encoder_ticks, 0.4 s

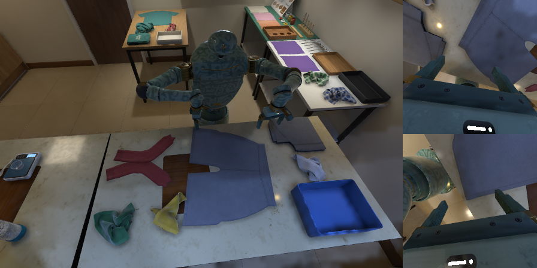R joints 119 55 -98 134 129 -99 36, 408 -189 112, -2 7 -100, 95 -30 -4, 110. L joints 123 25 -87 71 148 -130 100, 618 160 246, 0 0 -100, 9 -100 0, 110. Torso joints 171. Base. Camera 1180 -302 981, -60 10 -79, 17 98 -1
3402,2670,929,3569,3511,918,2456,110,3449,2331,1056,2853,3732,566,3183,110,171,0,0,2048

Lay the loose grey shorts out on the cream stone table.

3452,2645,876,3584,3499,909,2442,110,3450,2331,1056,2854,3733,566,3184,110,171,0,0,2048
